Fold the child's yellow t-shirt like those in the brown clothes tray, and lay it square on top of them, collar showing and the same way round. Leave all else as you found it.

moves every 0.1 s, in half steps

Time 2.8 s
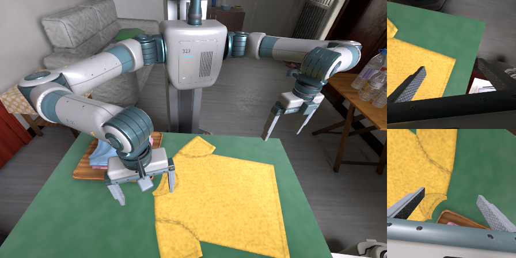C544 R472628309500600500404500471128e402572356 L585613361500600500596500529128e644559421

R500498502 L500498502
R501498504500498500500 L500500500500498500500
R503498509500496500493 L500502498500496500493
R507498519500490500500 L499508494500490500500
R513498530500484500491 L500516490500484500491
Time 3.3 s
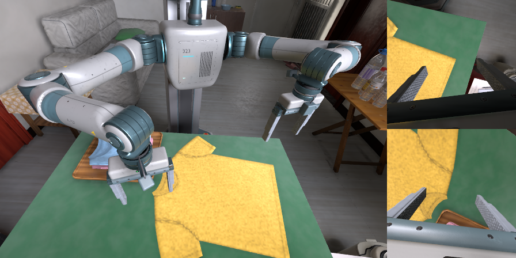C544 R472628310500600500405500469121e402572356 L585613361500600500595500531121e644559421

R520500544500474500500 L498524484500474500500
R526502557500466500491 L497532477500466500491
R528504565500458500500 L496540471500460500500
R531506574500454500490 L497544469498456500490
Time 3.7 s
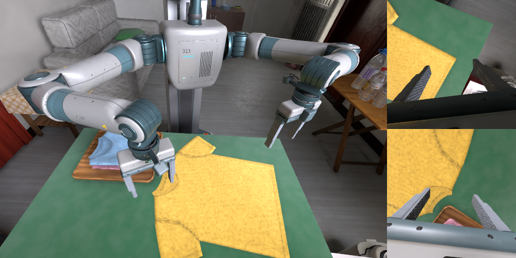C544 R475628317500600500411500455103e401572357 L585618358500600501589500546103e643561419

R529508575500452500500 L497546465498454500500
R528510577500452500491 L497546465498452500491
R527512577500452500500 L497548465500452500500
R525516575502452498490 L497548465500452500490
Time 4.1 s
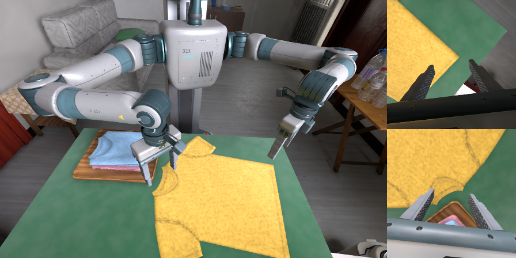C544 R480630329500600499426499433084e400574357 L584626352500600500575500567084e640565415

R523520574502452498500 L495548465500452500500
R521524574502452500491e502510498 L495548465498452500490
R519528574500452500500 L497546465498452500500
R517534573500452500491 L497546465498452500492
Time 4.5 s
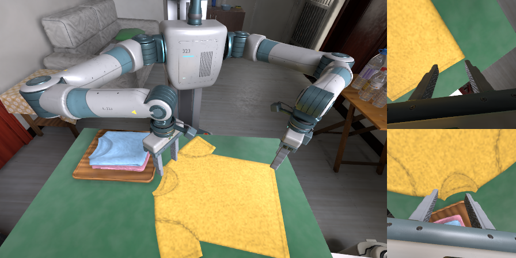C544 R483634340500600500445500416065e401575357 L584633346500600501555500584064e637569412

R515538571500452500500 L497546467498452500500
R514542569502454500495 L497546465498454500494
R513540561502458500500 L497540469498458500500
R510536552500466500500 L496536475500464500500
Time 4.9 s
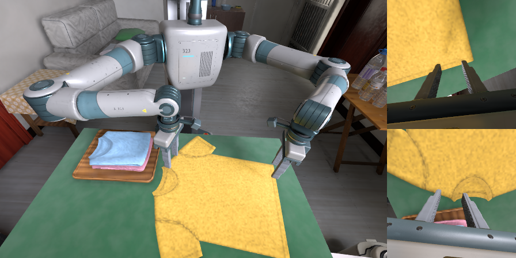C544 R485640350500600500468500405051e401579357 L583641341500600500532500595050e634573409

R506528541500474500500 L499526482500472500500
R504520529500482500500 L498518488500482500500
R501510518500488498500 L499510492498488500500
R502504510500494498497
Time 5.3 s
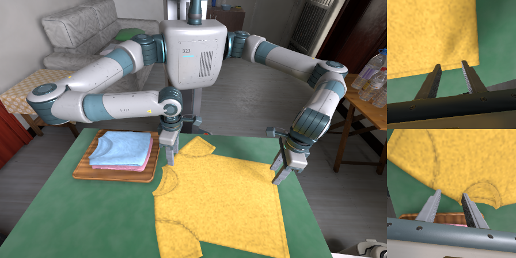C544 R486644356500600500480500402051e402581357 L583644338500600501520499598050e632575407

L500500500
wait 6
L499496504
R499496504
hold
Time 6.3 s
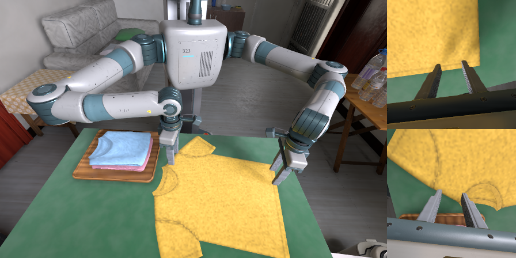C544 R486644356501600500481500402048e401582357 L583645338500600500519500598050e633575407

hold
hold
R502500502
R502504500 L502504502
R504512501 L502510502
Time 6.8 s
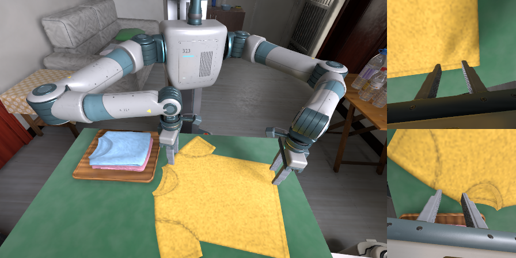C544 R486644356501600500481500402048e401582357 L583644338500600500519500598050e633575407

R506518499502500502500 L502518502e495504493
R506524499 L500522502
R506524499 L500522502
R506520499 L500520502
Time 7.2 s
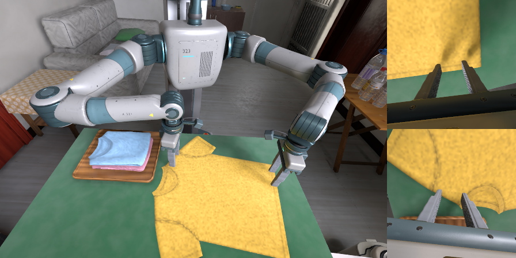C544 R487648356500600501481501402048e403584356 L583648338500600500519500598050e633576407

R504514501 L500514502
hold
hold
hold
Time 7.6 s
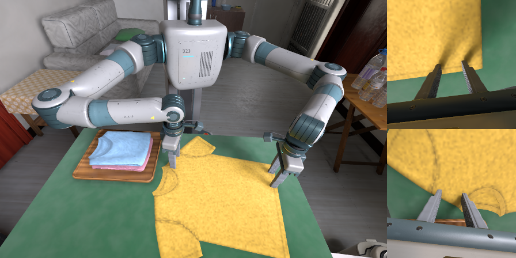C544 R488650356500600501481501402048e403585356 L583650338500600500519500598050e632577407

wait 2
R500502502 L500502502
R500504502 L500506502
R500506502 L500508502
R500506502 L500508502
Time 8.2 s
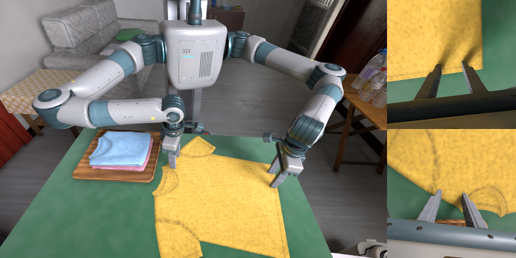C544 R488651356500600501481501402048e403585356 L583651338500600500519500598050e632577407

L500504502500500500497
hold
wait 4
R502500502 L500502502
R502502502 L500504502
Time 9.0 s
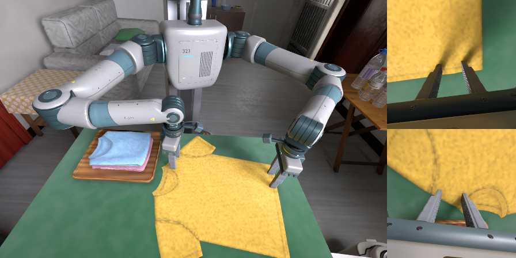C544 R488651356500600501481500402048e403585356 L583651338500600500519500598047e632577407

R502504502
L500506502
hold
R500502502500498500500
R500504502
R500504502500498500495 L500506502502500500495
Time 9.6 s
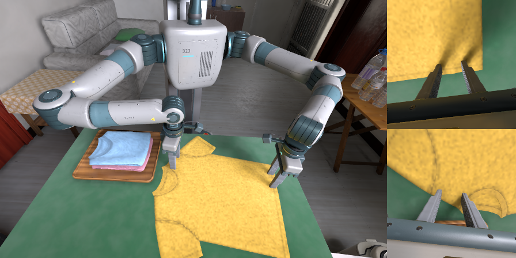C544 R488652356500600500481500402048e403586356 L583651338500600500519500598047e632578407

hold
hold
hold
R500504502500500500494 L502506502500500500495
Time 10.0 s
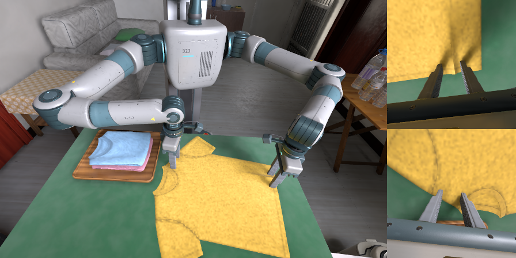C544 R488652356500600500482500402043e403586356 L583651338500600500519500598043e632578407

hold
L502504502
hold
R500504502502500500494 L502506502500500500494
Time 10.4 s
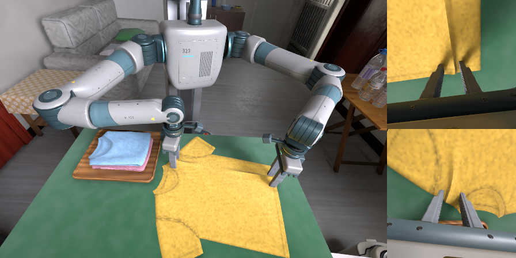C544 R488652356500600500482500402037e403586356 L583651338500600500519500598038e632578407

hold
hold
hold
R500504502500500500495 L502506502500500500494
